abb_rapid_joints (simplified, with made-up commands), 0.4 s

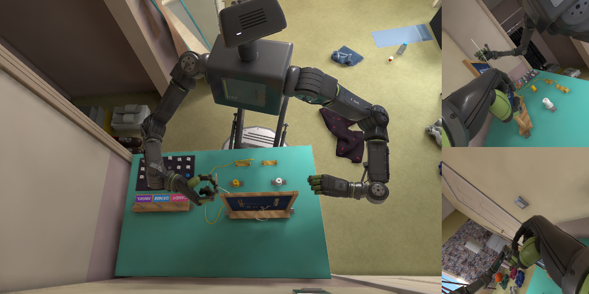R joints 55 28 -41 91 126 -51 31, 469 28 433, -57 82 3, 82 57 6, 0, tips 19 38 106, 19 52 108, 7 45 63, -10 43 56, -22 42 51. L joints -14 56 15 94 134 -92 -90, 308 325 176, 4 -64 -77, -4 77 -64, 5, tips 18 -32 106, 18 -62 108, 6 -43 74, -10 -40 66, -21 -39 60. Torso joints 438. Base. Camera 642 204 1206, -35 -25 -91, -31 94 -14
T_ROB_R: MoveAbsJ [55.0,27.7,-40.8,91.1,126.2,-50.5,31.2], v10, fine, tool0;
T_ROB_R: g_MoveTo 0.0;
T_ROB_R: Set_thumb [18.7,37.7,105.9];
T_ROB_R: Set_index [19.1,52.0,107.8];
T_ROB_R: Set_middle [6.9,44.7,62.8];
T_ROB_R: Set_ring [-9.9,43.0,56.1];
T_ROB_R: Set_little [-21.8,41.7,50.8];
T_ROB_L: MoveAbsJ [-13.5,56.5,15.1,93.7,134.2,-91.9,-89.6], v10, fine, tool0;
T_ROB_L: g_MoveTo 5.4;
T_ROB_L: Set_thumb [17.6,-32.4,106.4];
T_ROB_L: Set_index [17.8,-62.3,107.9];
T_ROB_L: Set_middle [6.3,-43.4,73.7];
T_ROB_L: Set_ring [-9.5,-40.0,66.1];
T_ROB_L: Set_little [-21.0,-38.7,59.8];
Set_torso [437.9];
Set_base [0.0,0.0,0.0];

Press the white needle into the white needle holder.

T_ROB_R: MoveAbsJ [64.9,33.8,-41.9,100.5,123.0,-40.8,48.7], v300, fine, tool0;
T_ROB_R: Set_thumb [18.6,46.9,100.3];
T_ROB_R: Set_index [21.1,43.2,102.3];
T_ROB_R: Set_middle [6.9,44.7,62.7];
T_ROB_R: Set_ring [-10.0,43.2,56.1];
T_ROB_R: Set_little [-21.1,40.9,51.3];
T_ROB_L: MoveAbsJ [-13.5,56.5,15.1,93.7,134.3,-91.9,-89.5], v10, fine, tool0;
T_ROB_L: g_MoveTo 5.8;
T_ROB_L: Set_thumb [17.6,-32.5,106.4];
T_ROB_L: Set_index [17.7,-61.9,107.9];
T_ROB_L: Set_middle [6.3,-43.5,74.0];
T_ROB_L: Set_ring [-9.6,-40.1,66.1];
T_ROB_L: Set_little [-20.8,-38.7,59.8];
Set_torso [436.9];
Set_base [0.1,0.0,0.0];
